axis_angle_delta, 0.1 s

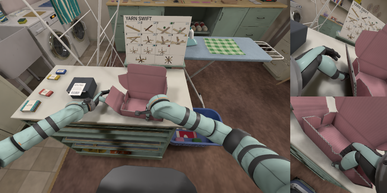R 404 17 12, -22 19 -96, 98 5 -21, 0, tips 14 29 104, 16 39 103, 4 38 101. L 499 203 44, 22 -91 -35, -96 -27 9, 55, tips 13 -5 105, 18 -73 105, 4 -73 105. Base. Camera 110 7 552, 62 4 -78, 6 -100 0

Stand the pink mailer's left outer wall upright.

right position: -0.2 0.0 -1.0; rotation: 0.14 0.99 0.04 0.7; thumb: 0.1 1.9 -0.8; index: 0.1 -0.5 -0.2; middle: 0.0 -0.1 0.1
left position: 0.6 -1.9 -0.3; rotation: -0.05 0.56 -0.83 9.5; gripper: 5.5; thumb: 0.1 0.0 0.0; index: 0.0 0.0 0.0; middle: 0.0 0.0 0.0
base: 0.0 0.0 0.0
